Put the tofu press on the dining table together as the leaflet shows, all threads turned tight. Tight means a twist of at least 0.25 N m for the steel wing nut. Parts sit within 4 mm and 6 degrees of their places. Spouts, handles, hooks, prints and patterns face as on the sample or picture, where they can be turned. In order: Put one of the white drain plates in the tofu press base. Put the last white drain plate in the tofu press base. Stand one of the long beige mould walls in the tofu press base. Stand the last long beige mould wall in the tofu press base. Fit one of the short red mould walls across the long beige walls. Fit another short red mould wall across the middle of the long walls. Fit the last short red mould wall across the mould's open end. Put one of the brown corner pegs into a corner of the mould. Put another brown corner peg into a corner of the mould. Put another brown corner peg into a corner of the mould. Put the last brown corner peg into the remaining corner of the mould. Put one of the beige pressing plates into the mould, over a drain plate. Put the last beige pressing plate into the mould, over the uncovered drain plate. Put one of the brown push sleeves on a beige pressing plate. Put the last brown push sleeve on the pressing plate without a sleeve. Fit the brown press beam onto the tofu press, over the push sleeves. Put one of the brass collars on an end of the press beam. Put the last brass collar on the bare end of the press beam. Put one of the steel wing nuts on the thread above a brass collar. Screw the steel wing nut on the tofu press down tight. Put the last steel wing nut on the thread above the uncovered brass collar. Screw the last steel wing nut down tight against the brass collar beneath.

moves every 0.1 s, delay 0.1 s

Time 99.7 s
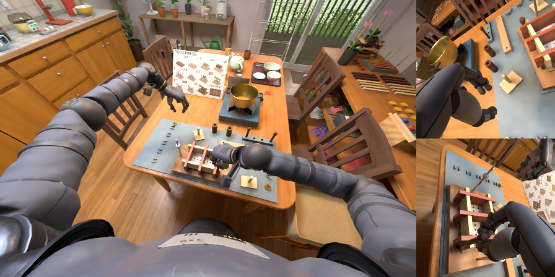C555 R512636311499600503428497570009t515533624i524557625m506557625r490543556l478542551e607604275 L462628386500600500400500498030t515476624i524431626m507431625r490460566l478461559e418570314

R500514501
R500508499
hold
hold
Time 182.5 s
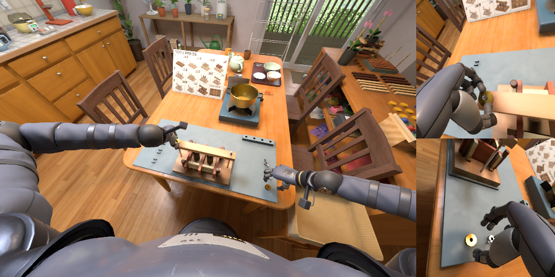C555 R575662301500600499428501570044t515517624i523577625m506577625r490540566l479539559e639566241 L465636339525597502527495404012t518473607i518436608m506455564r490458557l478458552e384568292

Lt499496498
L499503501r500500499
hold
hold
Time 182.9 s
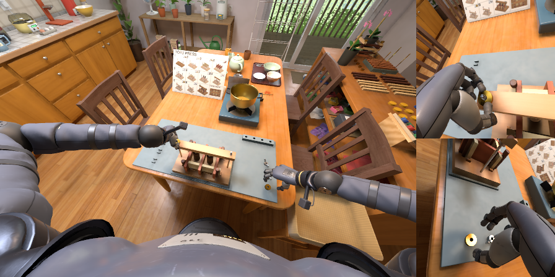C555 R575662301500600499428501570044t515517624i523577625m506577625r490540566l479539559e639566241 L465636339525597502527495404012t518473606i517436608m506455563r490457556l478458551e384569292

Rt500497501i500504501m500497499
Rt500489502i498513502m499483489
Rt500479500i495520500m499470470
Rt500476498i494522498m500472460
Rt500481497i494517496m501486465
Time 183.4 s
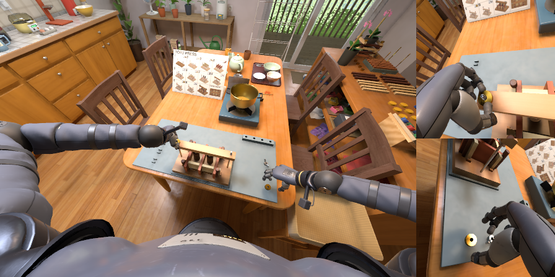C555 R575662301500600499428501570052t515507626i522589627m505559613r490540566l479539559e639566241 L465636339525597502527495404012t518472606i517436608m506455563r490457556l478458551e384569292

Rm501496478
hold
Ri499503499m500499495
Rt500503501i499497501 Li501506497
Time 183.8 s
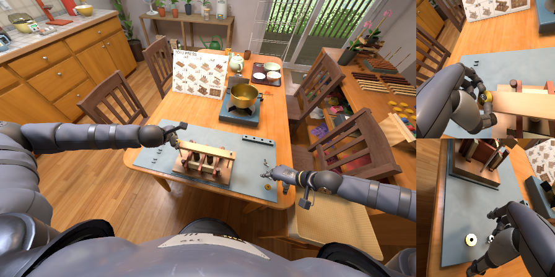C555 R575662301500600499428501570070t515488623i516602625m506544576r490540566l479539559e639566241 L465636339525597502527495404012t518472606i517436608m506455563r490457556l478458551e384569292

R500503501t500511501i499488500 L499501501t499499499i500503499
R500506501t500511501i500488501 L499500501t500501500i500499500
R499507501t500512500i500490496 L499499501t500502500i500498500
R499508500t500509497i500490487 Lt500504501i500496500
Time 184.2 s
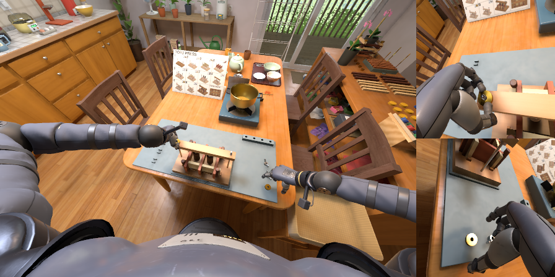C555 R575663301500600499428501570055t515497625i515592626m506543574r490540566l479539559e639566242 L465636339525597502527495404013t518473606i517436608m506455563r490457556l478458551e384569292

R500508499t500511490i501488482 L499497500t499505501i499495500
R501508500t501513483i501490486 L500495500t499506500i499493499m500501504r500501502l500500502
R500508500i501497493 L501488499t499502499i499495499m500502507r500502506l501502505
R500508500t500505494i500501500 L501481499500501500500m500502507r500501504l500501503e497488500
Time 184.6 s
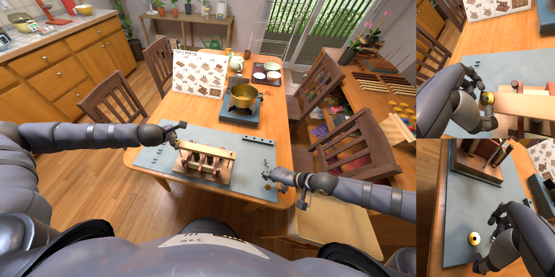C555 R575666301500600499428501570034t516511616i516578609m506543574r490540566l479539559e638568243 L465635339525597502527495404021t518478607i517430608m506455564r490457556l478458551e384568291

R500508500t499504500i501494498m500500499r500501499l500500499 L503481495500506501500m500500506r500501503l501502505
R500508499t500501498i500497500m500500501r500501500l500500501 L507485489500513502500m500500504r500502504
R500508499t500502498i500498499m500501500l500501500 L513490481500521503500m500500503
R500508500t501509496i501494498m500500498r500500498l500501498 L518495476500528504500m500500502l500500502
